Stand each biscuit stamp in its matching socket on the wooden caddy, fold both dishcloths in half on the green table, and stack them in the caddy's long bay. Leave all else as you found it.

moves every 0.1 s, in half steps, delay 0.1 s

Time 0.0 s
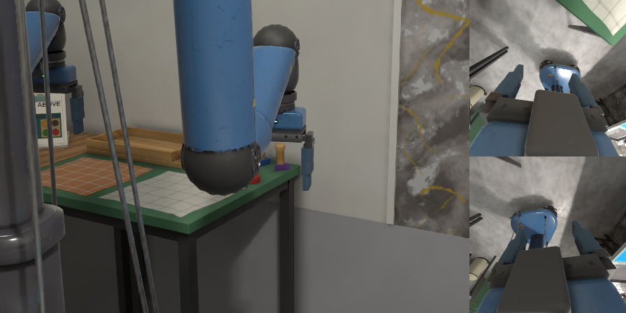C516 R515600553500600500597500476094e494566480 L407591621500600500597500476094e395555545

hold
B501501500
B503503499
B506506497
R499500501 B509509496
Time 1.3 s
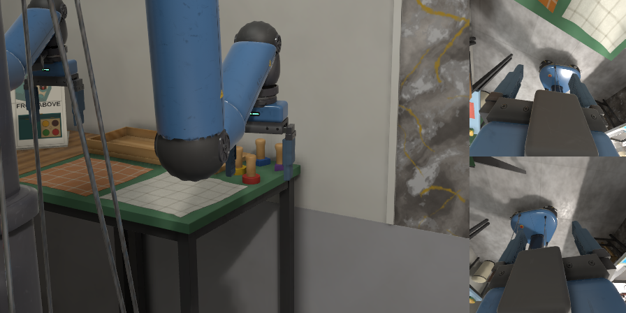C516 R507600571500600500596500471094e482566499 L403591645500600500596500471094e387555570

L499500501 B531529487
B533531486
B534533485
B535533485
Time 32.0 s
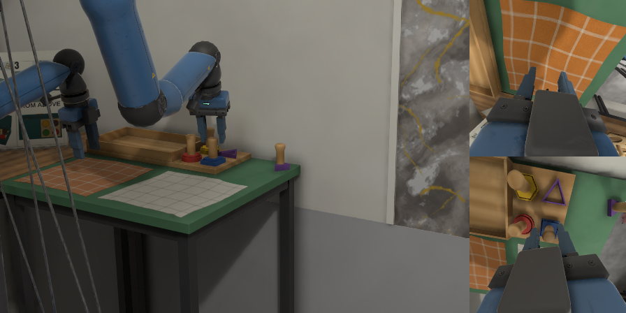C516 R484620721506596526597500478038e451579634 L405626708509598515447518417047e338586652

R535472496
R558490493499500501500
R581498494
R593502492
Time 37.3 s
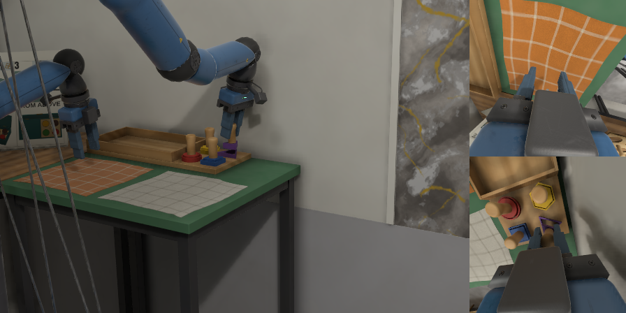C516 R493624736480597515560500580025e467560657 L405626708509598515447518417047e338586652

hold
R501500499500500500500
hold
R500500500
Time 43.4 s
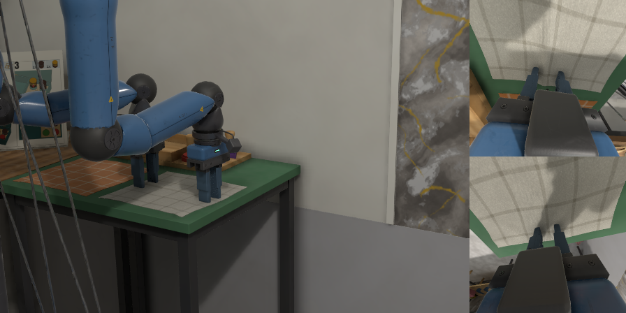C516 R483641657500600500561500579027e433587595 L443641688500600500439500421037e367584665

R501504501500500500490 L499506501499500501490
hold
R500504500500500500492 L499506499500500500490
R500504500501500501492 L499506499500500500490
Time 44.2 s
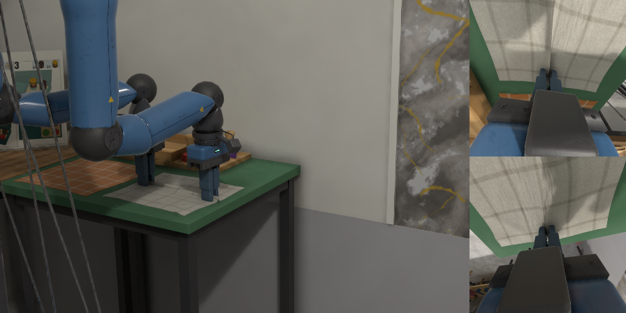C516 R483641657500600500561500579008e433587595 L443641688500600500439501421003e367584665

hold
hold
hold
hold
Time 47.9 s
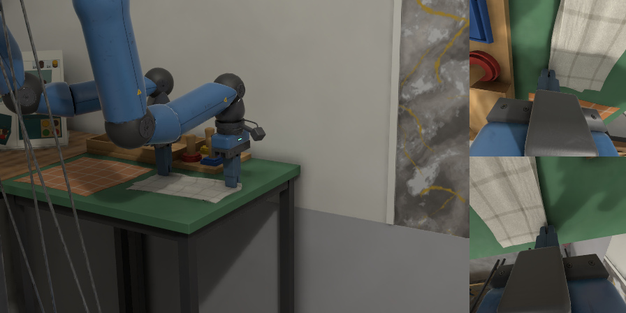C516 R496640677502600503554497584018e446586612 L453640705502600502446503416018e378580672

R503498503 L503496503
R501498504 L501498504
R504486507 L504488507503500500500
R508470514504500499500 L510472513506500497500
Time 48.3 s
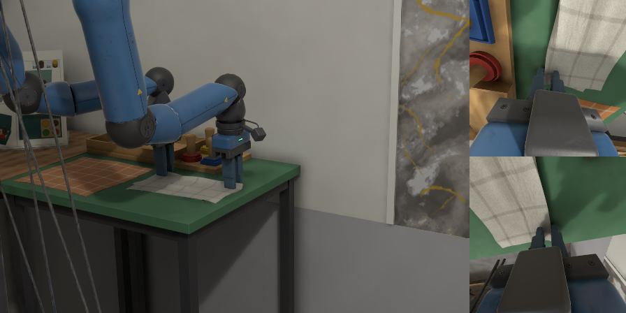C516 R496640678502600503554497584018e447585613 L454640705502600503446503416018e379580672

R506456514509500494500 L506456514509500494500
R493448507511500492529 L494446508510500493529
R469454505510500493500 L470454507510500493500
R443472511506500497500 L443474511
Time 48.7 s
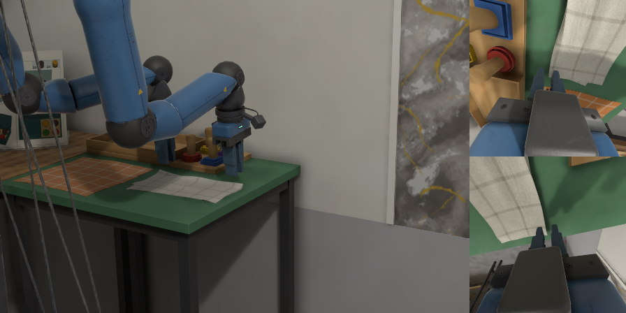C516 R495629681507599510554488583023e445586611 L452629708507599510446512416026e375581671

R421488516 L421490519503502500500
R404496522 L405498526
R397500526500502500500 L397500526
R395500524 L397500526499500501500
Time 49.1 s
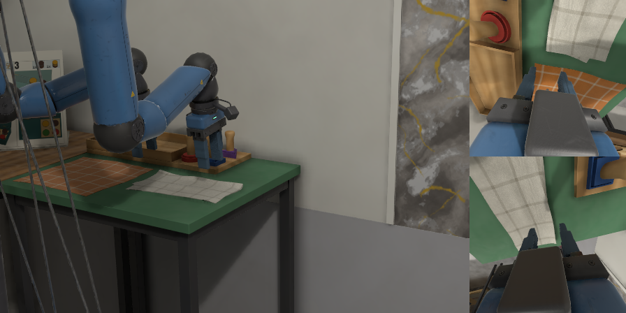C516 R477627685507599511554487583047e440587607 L435627713507599511446514417047e360586667

R395498522500502503500 L397500526499502501500
R395500522 L395498524
R394500523 L395498524
R395500524 L397500526500502503500
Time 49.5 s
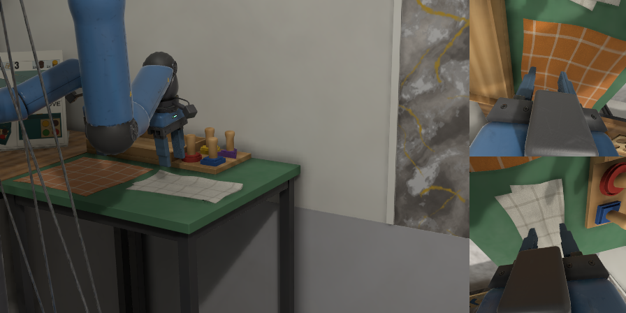C516 R454627690507599511555487583047e438587607 L411627718507599511445513418047e347587659

R395500524500502503500 L398500527
R395500524 L398500527
R411506520496502504500 L414506523497500503500
R436514515490502507500 L438516516491502506500
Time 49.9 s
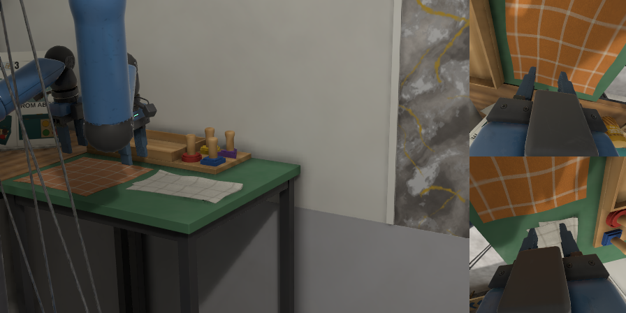C516 R431627695507599510556488582047e435586612 L389627724507599510444512418047e343587652

R463522511487500510500 L463524511487502510500
R484526507487500510500 L484526507486500511500
R497518503490500507500 L497518503491500508500
R500506500
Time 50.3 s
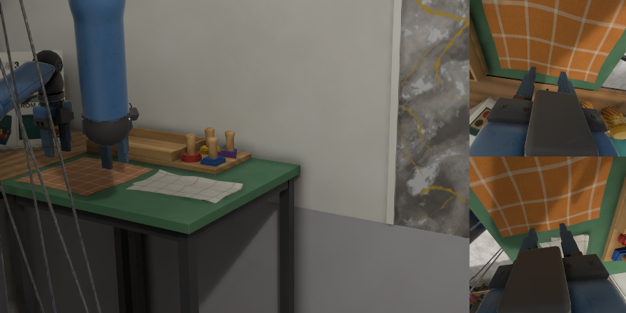C516 R424632697501600501557499582047e434585618 L382632726501600500443501418047e345587656

R500500497
hold
L500500500
R500510500 L501512501
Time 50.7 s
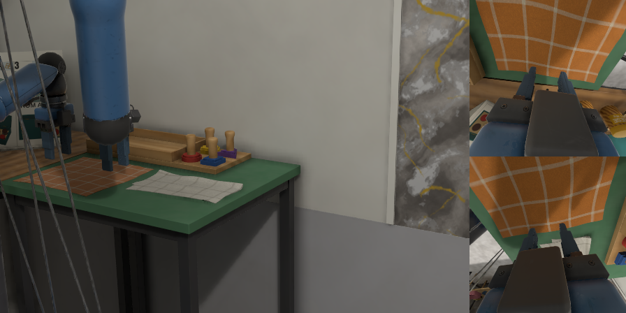C516 R424632696500600500557500582047e435585618 L382632726500600500443500418047e345587656

R499526501499502501500 L500526503
R497532500 L500532500
R499526499 L500528500
R499524499 L499524499
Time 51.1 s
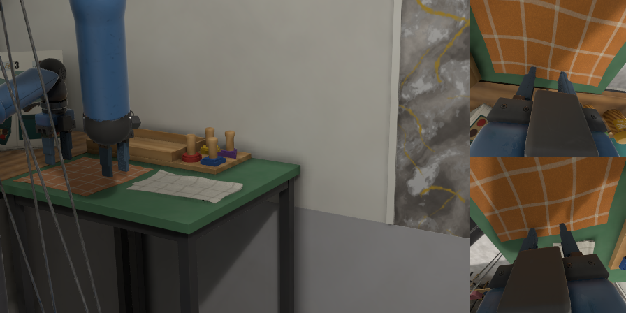C516 R424638697499600499557501582047e435585618 L382638726500600500443500418047e345587655

R500522500503500500488 L499520499499500499488
R500514500 L500514500
R501504499500500500476 L503506500500500500476
hold
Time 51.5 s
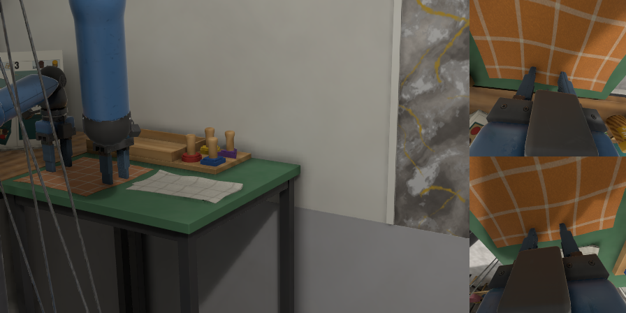C516 R423641696500600500558500582036e435585617 L382641726500600500443500418047e345587655

R503504500500500500490 L504506499500500500490
R503504500500500500490 L503506500500500500490
R503504500500500500490 L500506500499500499490
R500504500499500501493 L500506500499500499490
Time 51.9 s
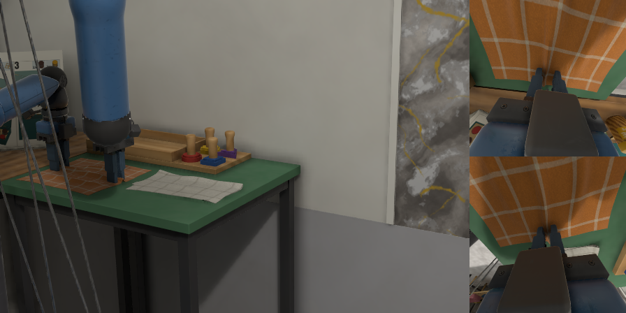C516 R424641696500600501558500582009e435585617 L382641726500600500443501418034e345587655

R500504500497500500495 L497506500499500501490
R499504501 L497506500500500500490
R499504501500500500500 L499506499499500499492
L499506499499500499493
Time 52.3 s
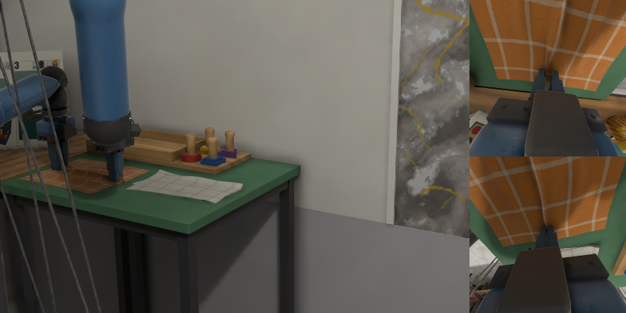C516 R424641696500600500558500582003e435585618 L382641726500600500443500418010e345587655

L499506501500500500495
hold
hold
hold
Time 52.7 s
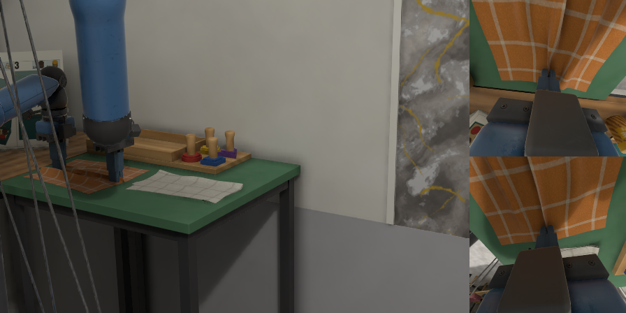C516 R424641696500600500558500582003e435585618 L382641725500600500443500418003e345587655

hold
R500496500 L500496503
R499486499500500500500 L499486501
R497472497503500497500 L496474499503500497500
R496460490507500496500 L494460491507500496500
R489440480513500493500 L489438480513500493500
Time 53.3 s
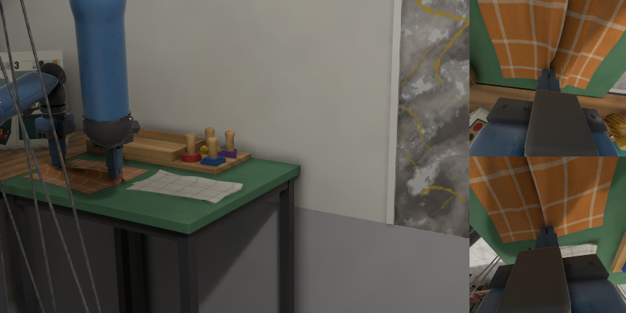C516 R423637696501600502558498582003e435586616 L381637726502600501443502418003e344587653

R483422472516500490500 L482422470516500490500
R481420466517498489500 L476422464517498489500
R479426464516496487500 L472428460516496490500
R476436464514496489500 L472436457514496492500
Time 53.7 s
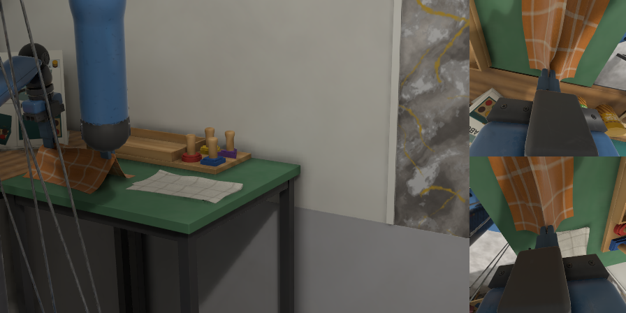C516 R419618689509598516555482581003e435587607 L377618717510598515445518418003e338585640

R479448467511496492500 L475446460513496490500
R490468482507496493500 L485466476509496494500
R501486501 L497488497504496499500
R518510527 L515512527500498500500
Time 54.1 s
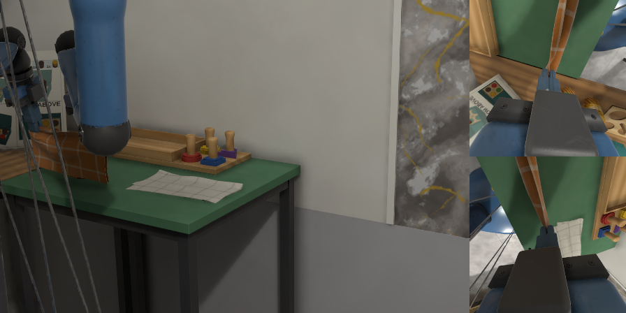C516 R416611684514597522552474581003e435587604 L373610712514597522448526418003e334582631

R531530551496498501500 L529528550496500501500
R538540561493498504500 L538538561493500504500
R539542563493500504500 L539544563493500504500
R538546558491500506500 L538546558493500504500
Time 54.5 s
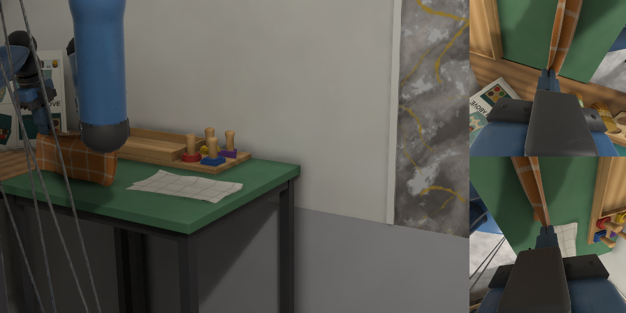C516 R423617695511598519552478582003e434586612 L380617723512598518448522417003e340586646

R535550553491500506500 L533548551491500506500
R532554547490500507500 L529552547490500507500
R529556544490500507500 L526554544489500508500
R526554544490500507500 L525552543489500508500
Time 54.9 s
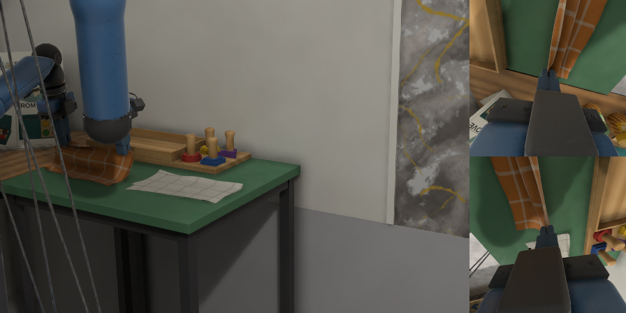C516 R431630708506599510553488584003e435584623 L388630735506599509447511416003e347587660

R525552540490500507500 L525550540490500507500
R520542531491500506500 L520540531493500504500
R513528521493500504500 L513528521494500503500
R507514510 L507512510
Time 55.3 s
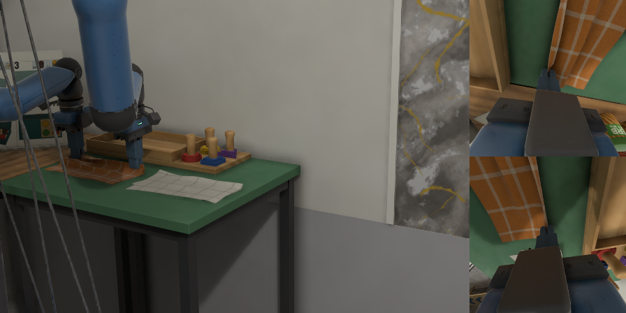C516 R435639715502600504553496584003e436581633 L392639742503600503447504415003e353586671

R503506500 L501504501
hold
hold
R501502501500500500515 L499502501501500501514
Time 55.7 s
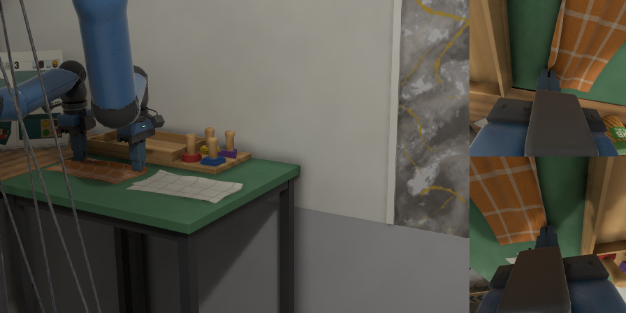C516 R436640715501600503553497584003e436580634 L393640743502600502447503415004e353586671

R503502503499502499500 L500502503
R503500503 L501500504
R501498504501500499500
R501498504 L500498503
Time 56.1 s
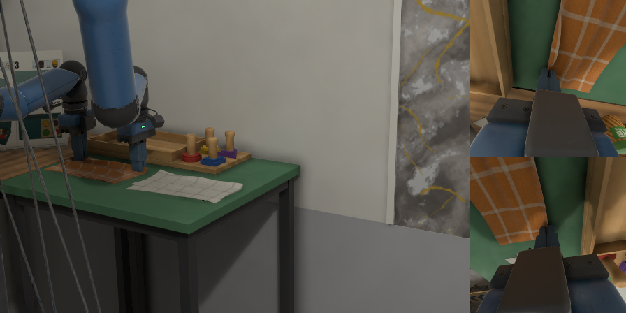C516 R436640716502600502554497584018e436580634 L393640743502600503447503415017e354586672

R501496504 L503496503
R507482510501500499500 L506482509504500499500
R511468514506500497500 L510468513507500496500
R508454509509500494500 L510456507509502494500
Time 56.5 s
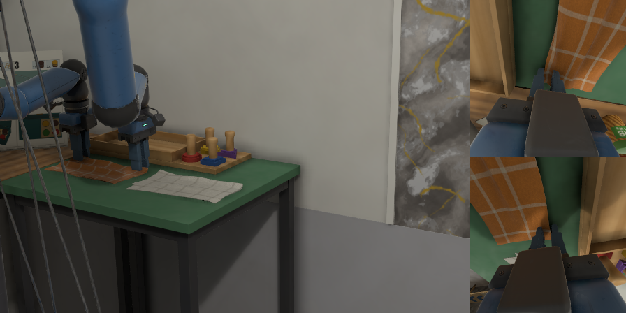C516 R437636718503600505554494584018e437580635 L394636745503600506447506416018e354586672

R509450497510500493514 L511450497511502494514
R521460485509500494500 L523460483509500494500
R538476471506500497500 L540476469504500496500
R558490460 L560488458
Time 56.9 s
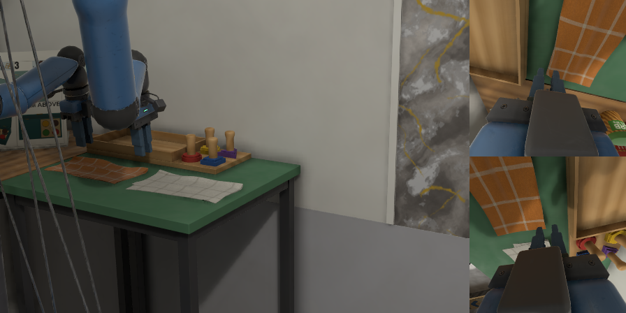C516 R442628715507599511553487583018e437582629 L399628742507599512447514417024e353586669

R573498451 L577496450
R578500446 L583500447
R578500446 L583500444
R577500447 L581500443
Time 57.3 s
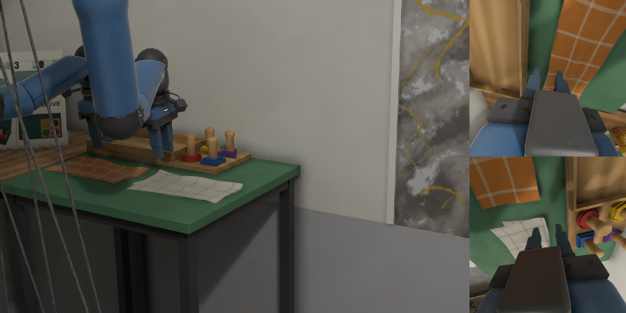C516 R457627705507599512553487583032e441585620 L415627732507599512446514417032e357586669

R578498446499500499500 L580500444499500501500
R578498446 L581500446
R577500447 L583498444
R577500447 L581498446499500499500
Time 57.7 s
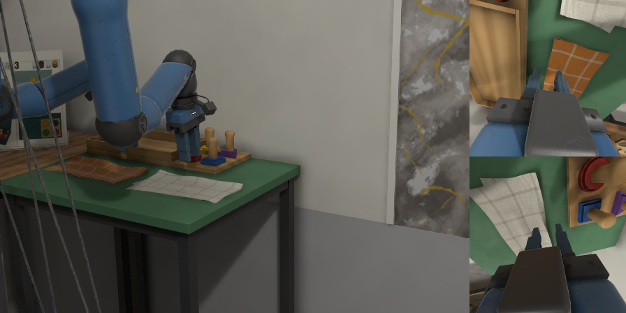C516 R475627693507599511553487584032e442586613 L433627719506599512446513417032e365584670

R577500447497500500500 L580500447
R571500453496500501500 L574502450497500500500
R561506460494500503500 L563506455494500503500
R540514472490500504500 L541514471489500506500
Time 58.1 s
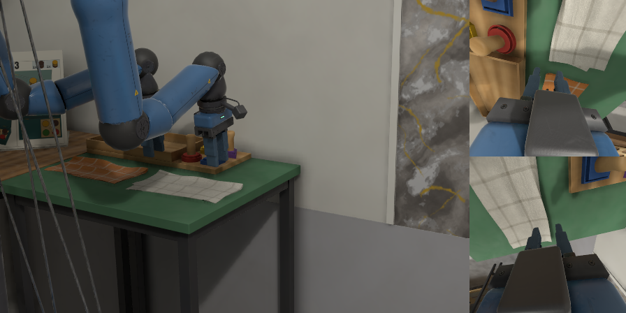C516 R491627682505599509553489584032e445586611 L450628708505599510447512416032e376581671

R521520485486500508500 L523520486484500507500
R509520494484500510500 L507520496483500508500
R503516500487500507500 L500516500486500508500
R499510501491500503500 L500510500
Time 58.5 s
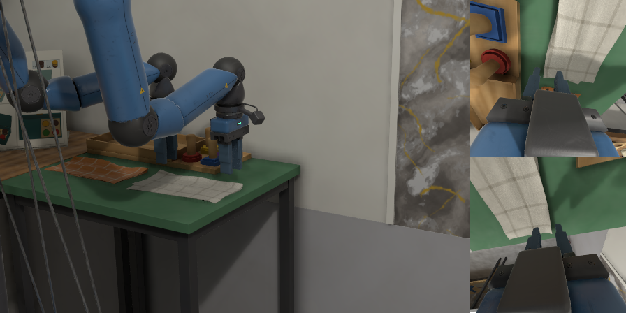C516 R496632679499600499554501584032e449585616 L455632705499600499446499416032e383578674

hold
hold
hold
R500514497497502503500 L499514501496502501500
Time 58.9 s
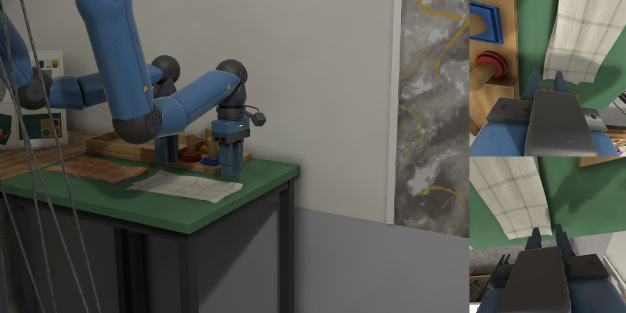C516 R495633679498600497554503584032e449585617 L455633705498600498446497416032e383578674

R499530496496504504500 L499528501494502503500
R499532499497502503500 L500528500494502503500
R499526499497500503500 L501524499
R500522500 L500520500
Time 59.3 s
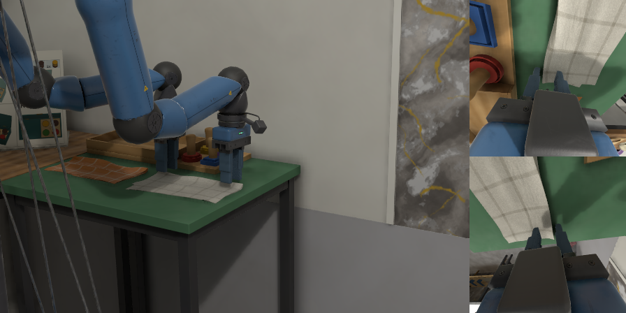C516 R495638678496600494555507583032e450584617 L455638705496600494445493417032e384577675

R500518500500500500492 L499518499500500500492
R499510499 L499510499
R499504496500500500484 L497504497499500501484
R496504493497500503500 L497504494497500503500
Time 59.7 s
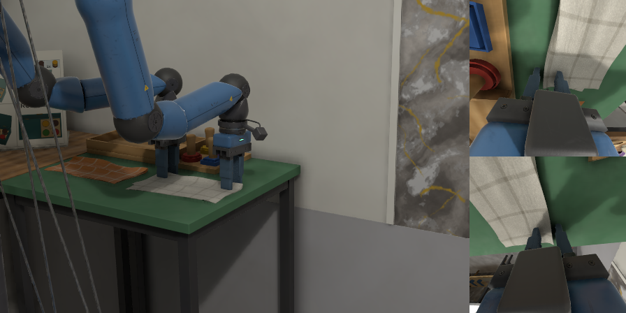C516 R495641678496600494555507583020e450584617 L455641705496600494445493417021e385577676

R494504491494500503490 L494504491494500503488
R494504491494500503500 L494504491494500503500
R493504490497500503495 L494504491497500503495
R492504489497500503495 L492504489499500501495
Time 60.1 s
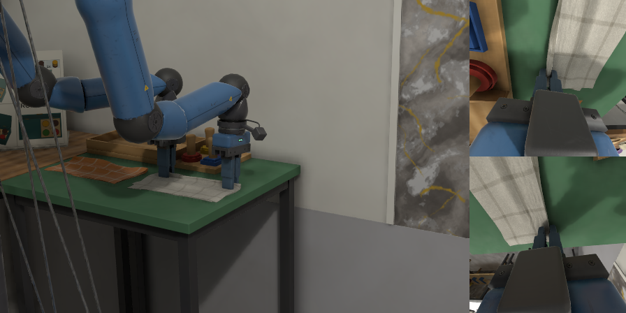C516 R494641677495600492555510583008e450584618 L454641703494599491445490417007e385577676

R490508484 L492504489
R492508483 L492504489
L493504490
R497508491
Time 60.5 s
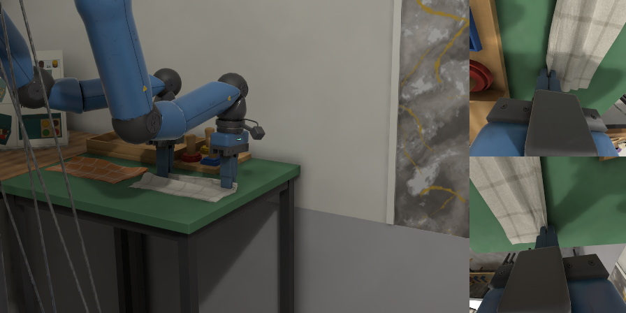C516 R493640676494599491554511583003e449585617 L453641702494599491445490417006e383578675

hold
hold
L497504497499500501500
hold
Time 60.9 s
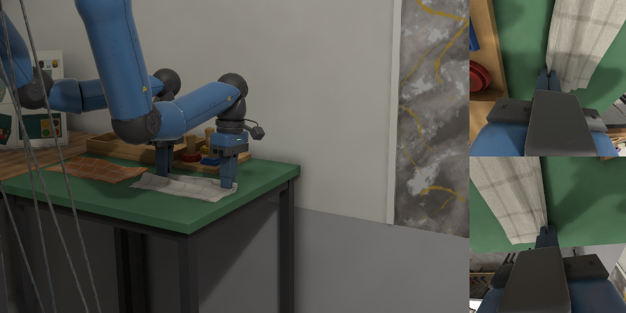C516 R493640676494599491554510583003e449585616 L453641702494599491445489417006e383577675

hold
R497506491501500499500 L497502497501500499500
R497504491503502497500 L497498497503500497500
R497502491504502499500 L497496497506500497500
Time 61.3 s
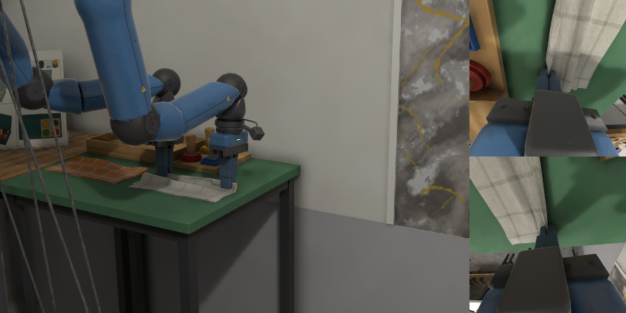C516 R493640675496600493555508583003e448585615 L453641702495600492445491417005e382578674

R499498493506500497500 L497496497507500496490
R499496496504500496500 L497496497506500497500
R500496497504500496500 L499496499506500497500
R500494500506500497500 L497496500506500497500
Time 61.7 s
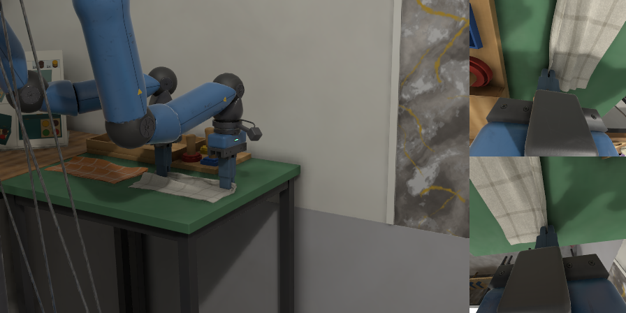C516 R493640674498600497555503583003e446586612 L453639701498600497445496417002e380579672

R500490500507500496500 L499490501507500496500
R501474501509500494500 L501474501509500494500
R503454500511500492500 L501456501513500493500
R503432500517500489500 L499432501518500490500
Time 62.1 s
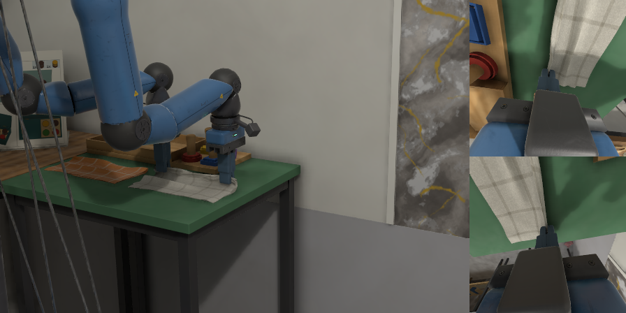C516 R493634675502600504555495583003e444586609 L453634701502600504445504417002e377581670

R500414503520500486500 L500412503521500487500
R493406507520500486500 L491406508521500487500
R484406515520500486500 L483408517521500487500
R467414529519500487500 L464416529519498487500
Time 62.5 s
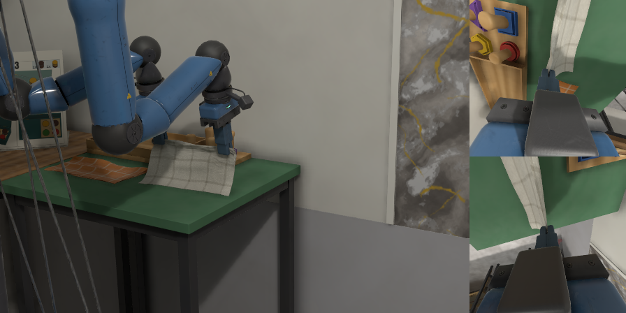C516 R490611678514597522553474581003e441587605 L450611704514597521447526419002e372583667

R450426543517500489500 L449424542517498489500
R436440555514498492500 L436440555514498492500
R430454563510498493500 L427456563511498494500
R427474571507500496500 L426474570510500496500
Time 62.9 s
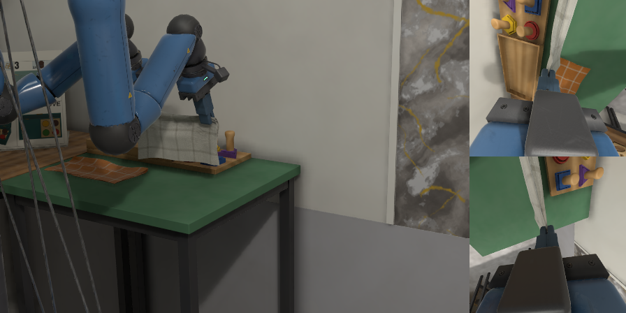C516 R478600688520593531550464578003e440587607 L438600714520593530450536421002e364585667

R427490577506500497500 L427490574506500497500
R429498579504500499500 L429498579504500499500
R429500579 L429498579
R429500579501500499500 L427500577504498499500
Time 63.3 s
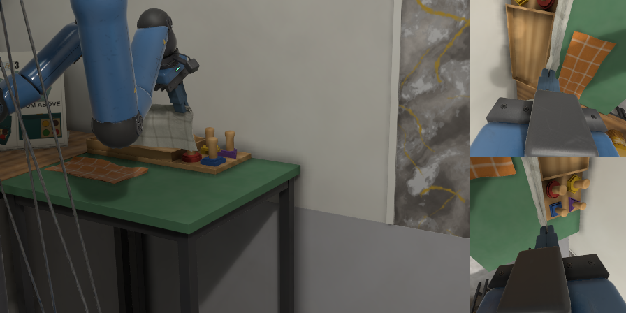C516 R460598707521592534550460577003e440585617 L420598733522592533450539423002e357586668

R430500580503500497500 L431500579504498499500
R438500586504500499500 L440500584504500499500
R454500593504500499500 L454498590504500499500
R481502600503500497500 L481500597506498500500
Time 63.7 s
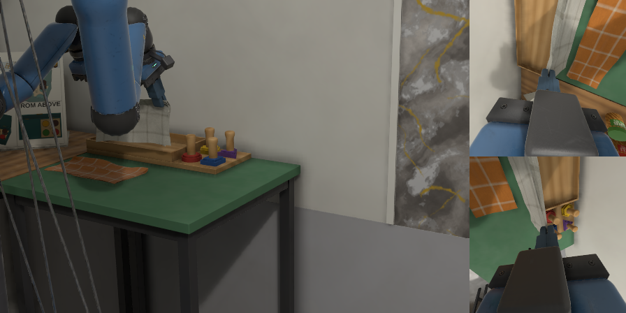C516 R449598724523591536549458576003e437581632 L408598750523591534451542424002e356585673

R508502602506500497500 L508500602507498499500
R532500601506500497500 L532500598507500496500
R550500594506500497500 L549498592507500496500
R557500590506500497500 L557498590506500497500
